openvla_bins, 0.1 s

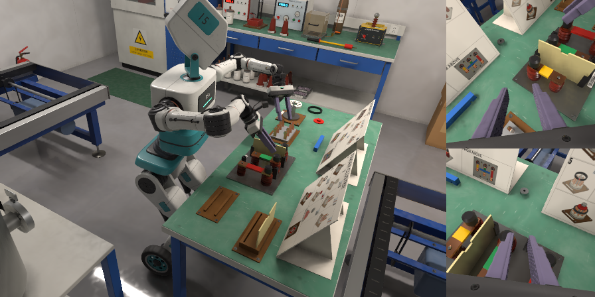R 221 -3 1466, 59 71 39, -13 55 -82, 26. L 314 -155 1672, 14 98 -15, -96 10 -26, 43. Base. Camera 938, 6 -83 -56

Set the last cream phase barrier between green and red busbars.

126 138 113 129 116 119 51 128 128 128 128 128 128 86 128 128 128
